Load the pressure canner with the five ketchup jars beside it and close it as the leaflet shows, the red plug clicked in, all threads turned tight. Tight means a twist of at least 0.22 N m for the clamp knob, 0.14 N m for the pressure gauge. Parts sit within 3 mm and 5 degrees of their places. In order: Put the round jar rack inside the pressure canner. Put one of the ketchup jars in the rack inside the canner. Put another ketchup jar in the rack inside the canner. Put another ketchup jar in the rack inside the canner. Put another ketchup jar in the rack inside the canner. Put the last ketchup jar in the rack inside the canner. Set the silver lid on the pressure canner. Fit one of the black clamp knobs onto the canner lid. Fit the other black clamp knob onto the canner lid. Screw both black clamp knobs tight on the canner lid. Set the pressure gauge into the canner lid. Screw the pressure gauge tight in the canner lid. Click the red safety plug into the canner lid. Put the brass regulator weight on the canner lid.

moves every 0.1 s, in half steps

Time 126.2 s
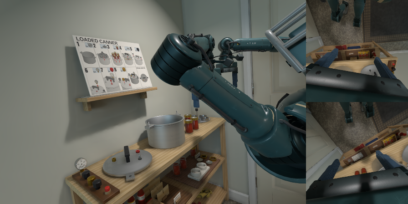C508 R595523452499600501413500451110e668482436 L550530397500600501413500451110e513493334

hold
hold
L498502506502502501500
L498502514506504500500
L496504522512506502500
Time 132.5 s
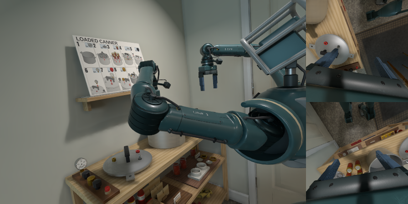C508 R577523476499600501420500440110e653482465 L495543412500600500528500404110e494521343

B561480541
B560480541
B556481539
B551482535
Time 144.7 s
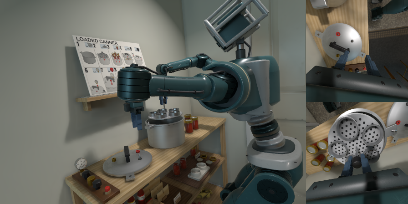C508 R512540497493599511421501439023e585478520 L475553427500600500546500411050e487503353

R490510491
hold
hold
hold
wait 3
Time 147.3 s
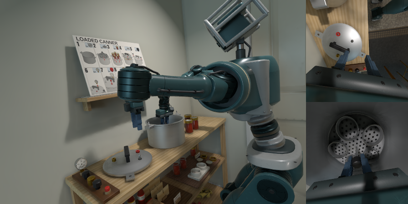C508 R511578497492599510421500438023e578496522 L476554427500600500546500411050e487503353

hold
hold
R498504499
R498508501499502502500
R498512501
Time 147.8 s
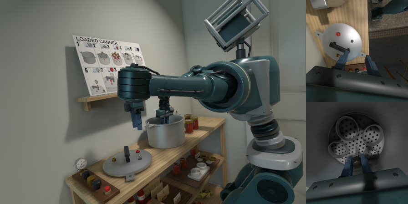C508 R511579497492599510421500439023e578497522 L476554427500600500546500411050e487503353

R500510500
hold
R500502500502500501522
R500502500
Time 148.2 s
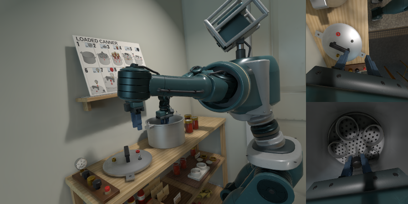C508 R511581497491599510421499439026e577498522 L476553427500600500546500411050e487503353

hold
hold
hold
hold
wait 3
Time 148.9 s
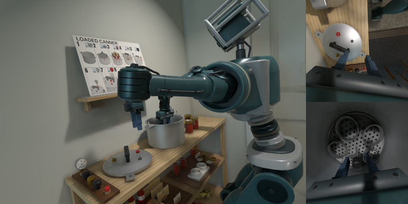C508 R511581497491599510421499439045e577498522 L476553427500600500546500411050e487503353

R504478501500498500531
R507452504500494500500
R517432512501488504500
R532422518505482506500
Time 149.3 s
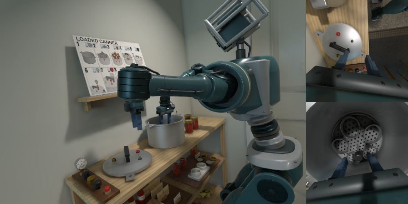C508 R513572498490599510424499435063e581492524 L476554427500600500546500411050e487503353

R548422527506476508500
R559432534505472510500e584450540
R565444541505468510500
R569458542506466508500
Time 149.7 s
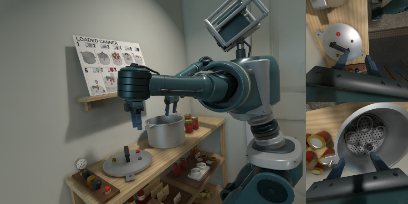C508 R525557505480597512439497421076e599482533 L476553427500600500546500411050e487503353

R570478544505466510500
R571496547505466510500
R571520549507468511500
R567538548507468511500e600534528
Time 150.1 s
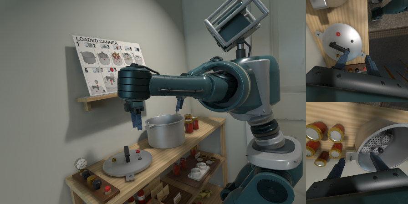C508 R540556516469594510462497408076e623485542 L476553427500600500546500411050e487503353

R558558543506470508500e585542522
R547568537506474508500e568548517
R534568527505480506500
R520556517503484505500
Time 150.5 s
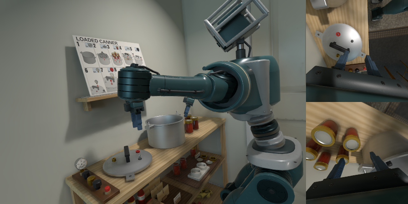C508 R551569524461592507481500402076e638494546 L476553427500600500546500411050e487503353

R510536509
R505516504500498500500
hold
hold
hold
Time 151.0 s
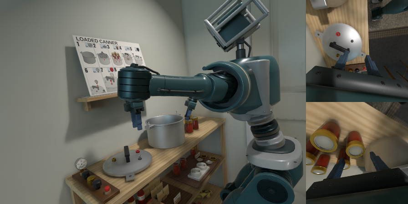C508 R552574525460591506485500401076e640498547 L476553427500600500546500411050e487503353

R500510500
R500522500e497516503
R500532500e498530506
R499536502e496530507
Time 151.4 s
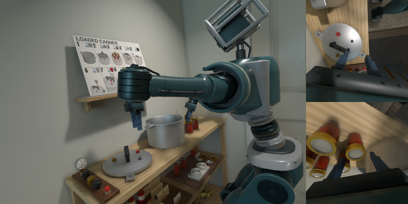C508 R552578525460591506485500401076e639501548 L476554427500600500546500411050e487503353

R499534502
R501526498
R501516498
R500506500
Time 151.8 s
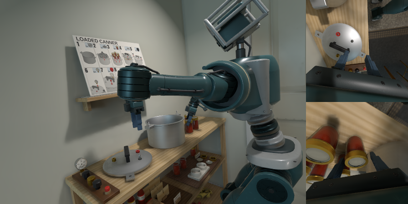C508 R552584525460591506485500401076e638504548 L476554427500600500546500411050e487503353

hold
hold
R500500500500500500460
R500500500500500500460
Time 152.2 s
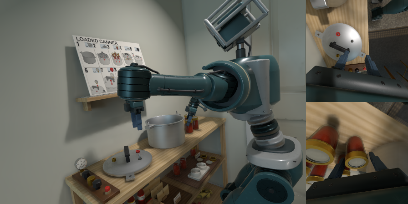C508 R552584525460591506485500401067e638505548 L476553427500600500546500411050e487503353

R500500500500500500460
R500500500500500500460
R500500500500500500490
R500500500500500500490
R500500500500500500490
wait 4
R501476498
